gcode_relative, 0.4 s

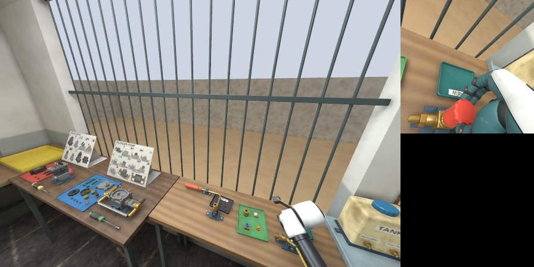R 478 -474 120, 1 0 -100, 66 -75 1, 33, tips 12 22 124, 24 70 125, 5 71 126, -10 43 56, -22 41 51. Base. Camera 90 -12 735, 93 -7 -35, -7 -100 0

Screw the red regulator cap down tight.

G91 G1 X0.4 Y-0.2 Z0.6 A0.3 B0.0 C-11.7 S18.0
M100 (thumb) 1.4 -0.1 0.0
M100 (middle) 0.5 -0.9 0.5
M100 (little) -0.4 1.0 0.1
